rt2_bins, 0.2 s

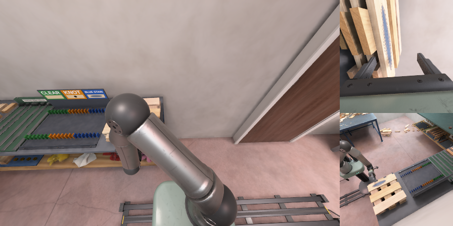R 409 321 140, 99 1 -17, 17 0 99, 96. Base. Camera 11 148 739, 67 -2 -74, -3 -100 0

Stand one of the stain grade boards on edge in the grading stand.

0 140 129 127 128 128 128 32 128 128 128
